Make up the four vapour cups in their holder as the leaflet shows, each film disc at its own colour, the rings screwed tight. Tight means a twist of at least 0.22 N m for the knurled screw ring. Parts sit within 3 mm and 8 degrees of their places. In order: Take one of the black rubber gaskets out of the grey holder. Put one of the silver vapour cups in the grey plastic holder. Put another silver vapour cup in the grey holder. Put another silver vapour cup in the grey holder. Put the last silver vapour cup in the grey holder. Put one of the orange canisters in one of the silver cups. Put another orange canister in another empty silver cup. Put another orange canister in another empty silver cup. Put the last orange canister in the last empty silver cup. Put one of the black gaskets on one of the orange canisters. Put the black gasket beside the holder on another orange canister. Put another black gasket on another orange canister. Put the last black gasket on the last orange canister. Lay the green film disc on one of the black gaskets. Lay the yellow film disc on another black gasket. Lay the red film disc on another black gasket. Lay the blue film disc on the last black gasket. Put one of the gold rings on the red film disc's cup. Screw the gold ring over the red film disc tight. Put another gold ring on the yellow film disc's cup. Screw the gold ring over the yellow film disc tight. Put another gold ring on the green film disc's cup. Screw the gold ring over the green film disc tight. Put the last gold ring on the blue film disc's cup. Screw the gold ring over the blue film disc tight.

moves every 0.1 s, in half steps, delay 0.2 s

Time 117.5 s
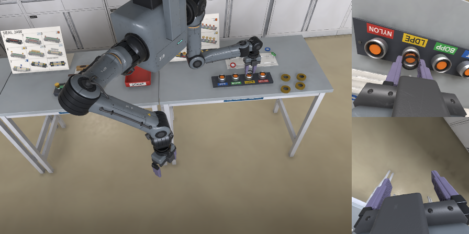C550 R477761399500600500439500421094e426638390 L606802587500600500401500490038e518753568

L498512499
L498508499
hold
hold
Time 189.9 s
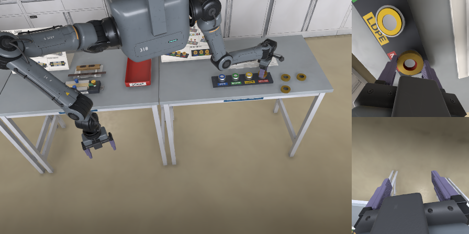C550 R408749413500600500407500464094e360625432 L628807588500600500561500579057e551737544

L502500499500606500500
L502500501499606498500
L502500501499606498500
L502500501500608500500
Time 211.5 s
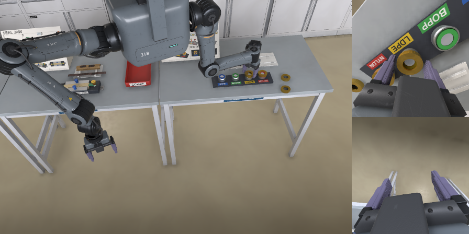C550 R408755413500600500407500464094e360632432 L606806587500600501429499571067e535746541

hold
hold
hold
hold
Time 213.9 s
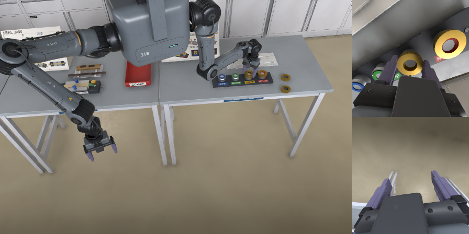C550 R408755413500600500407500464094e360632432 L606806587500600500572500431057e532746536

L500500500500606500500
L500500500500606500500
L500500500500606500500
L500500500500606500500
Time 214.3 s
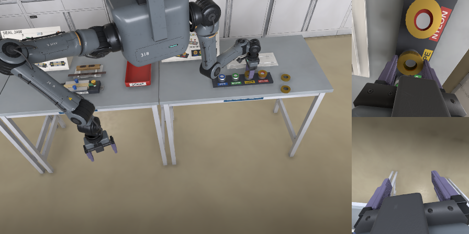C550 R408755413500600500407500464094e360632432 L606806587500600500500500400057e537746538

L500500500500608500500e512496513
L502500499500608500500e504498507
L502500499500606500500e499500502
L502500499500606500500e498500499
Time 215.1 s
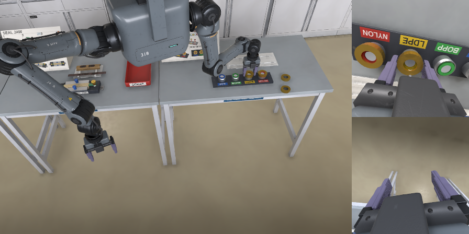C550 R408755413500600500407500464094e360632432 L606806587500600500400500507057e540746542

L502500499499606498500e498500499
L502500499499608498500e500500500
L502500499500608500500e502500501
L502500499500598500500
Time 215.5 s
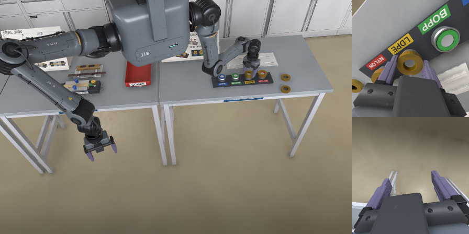C550 R408755413500600500407500464094e360632432 L606806587500600500436500577057e540746542

L502500499500558500500
L500500500498518501500
hold
L502500499499500498500
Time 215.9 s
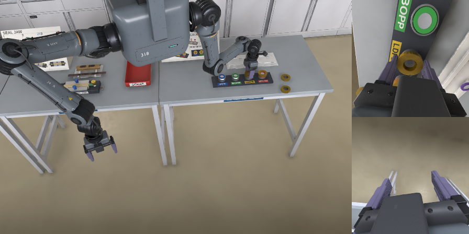C550 R408755413500600500407500464094e360632432 L606806587499600501488499599057e541746543

hold
hold
hold
L502500499500500500514
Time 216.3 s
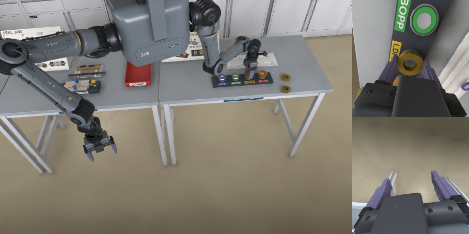C550 R408755413500600500407500464094e360632432 L606806587500600500488500599057e541746543

L502500499500500500510
hold
hold
L500500500
L498500501500472500500
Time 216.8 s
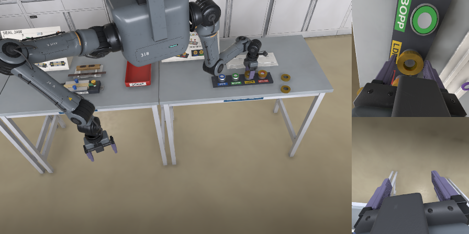C550 R408755413500600500407500464094e360632432 L606806587500600500488500599068e541746543

L498500501500428500500
L499500498500402500500
L499500498500396500500
L500500500500396500500
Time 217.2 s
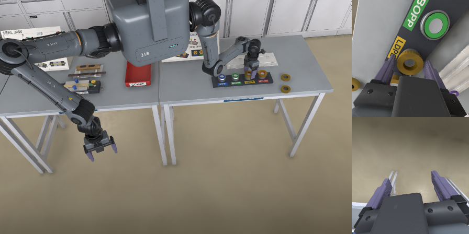C550 R408755413500600500407500464094e360632432 L606806587500600500454500589067e540746542

L500500500500396500500
L500500500502396499500
L500500500502396499500
L498500501502396499500
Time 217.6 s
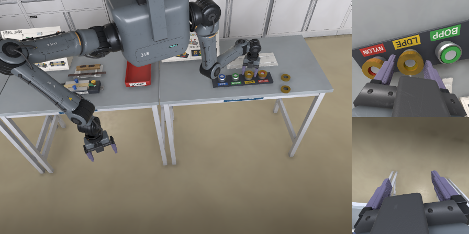C550 R408755413500600500407500464094e360632432 L606806587500600499404500529067e537746538

L500500500500396500500
L500500500500396500500
L502500499500396500500
L501500502500396500500
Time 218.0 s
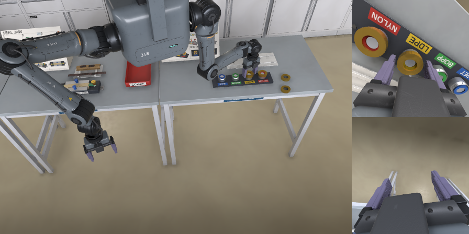C550 R408755413500600500407500464094e360632432 L606806587500600500418500443067e532747536

L500500500502396499500
L500500500502396499500
L500500500500396500500
L500500500500396500500
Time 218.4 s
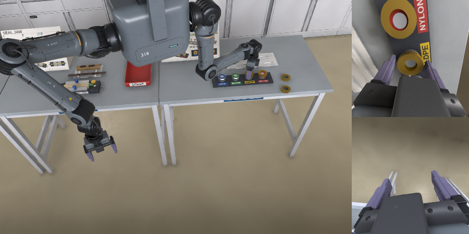C550 R408755413500600500407500464094e360632432 L606806587500600500474500403067e531747536

L500500500500396500500
L498500501500396500500
L500500500500396500500
L502500499500396500500
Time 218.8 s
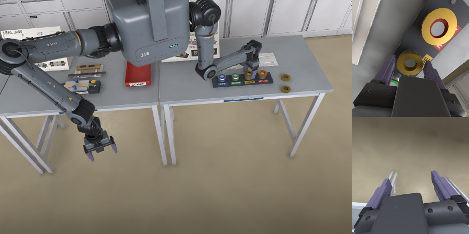C550 R408755413500600500407500464094e360632432 L606806587500600500552500414067e531747537

L500500500500396500500
L500500500500396500500e521496517
L500500500500396500500
L502498501500396500500
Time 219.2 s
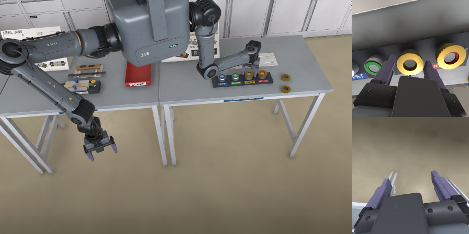C550 R408755413500600500407500464094e360632432 L606806587500600500597500477067e533747539

L500500500501396502500
L498500501500396500500
L500500500500396500500e512498505
L500500500498396501500e501500502
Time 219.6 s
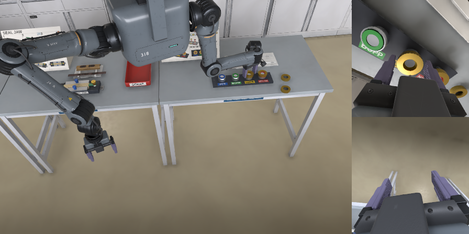C550 R408755413500600500407500464094e360632432 L606806587500600501584500554067e538746542

L500500500500396500500e499500502
L500500500500396500500e500500500
L502500499500396500500e500500500
L500500500500396500500e500500500
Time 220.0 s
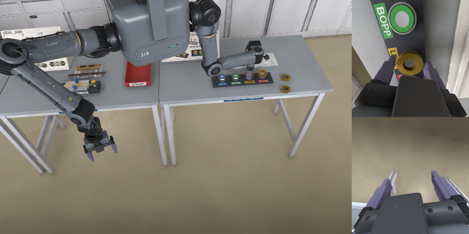C550 R408755413500600500407500464094e360632432 L606806587500600500520500598067e539746543

L500500500500396500500e498500499
L500500500500422500500
L500500500500464500500
L500500500
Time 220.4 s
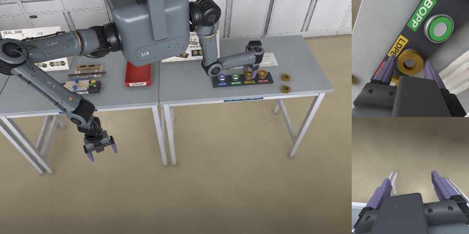C550 R408755413500600500407500464094e360632432 L606806587500600500446500584067e539746543

hold
hold
hold
L500500500500500500478
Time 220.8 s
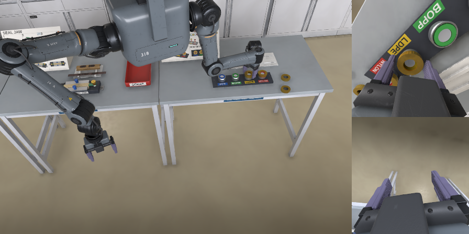C550 R408755413500600500407500464094e360632432 L606806587500600500439500580067e540745543

L500500500
hold
hold
hold
hold
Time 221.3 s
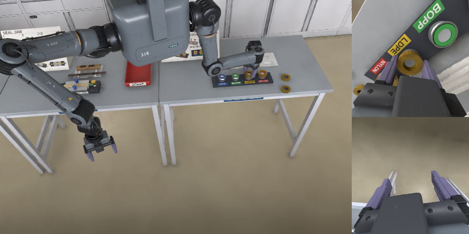C550 R408755413500600500407500464094e360632432 L606806587500600500439500580056e540745543

L500500500500510500500
L500500500500550500500
L500500500500588500500
L500500500500602500500
L500500500500604500500
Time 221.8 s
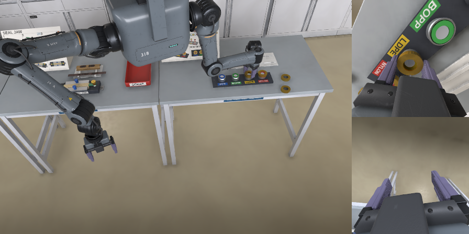C550 R408755413500600500407500464094e360632432 L606806587500600500454500589056e538746543

L500500500500604500500
L502500499500604500500
L502500499500604500500
L500500500500604500500
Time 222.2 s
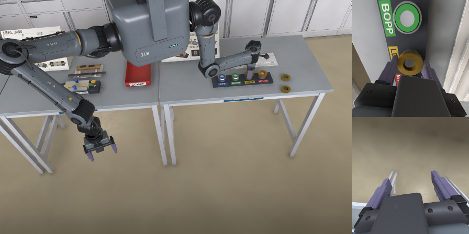C550 R408755413500600500407500464094e360632432 L606806587500600500530500595056e534746540

L500500500499604498500
L500500500500604500500
L502500499500604500500
L502500499500604500500
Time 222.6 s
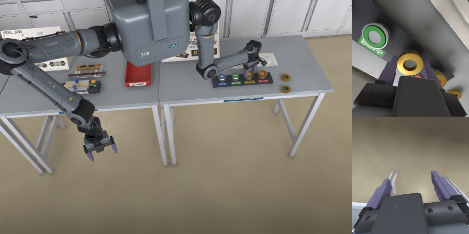C550 R408755413500600500407500464094e360632432 L606807587500600500589500545056e532746538

L502500499500604500500
L500500500500604500500
L500500500500604500500
L500500500500604500500
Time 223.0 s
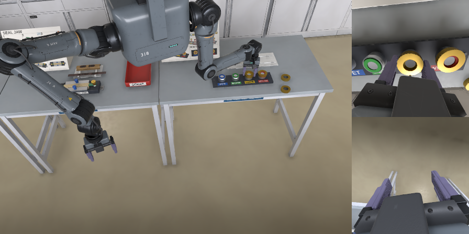C550 R408755413500600500407500464094e360632432 L606807587500600500594500467056e531746537

L500500500500604500500
L502500499500604500500
L502500499500604500500
L502500499500604500500e519500509
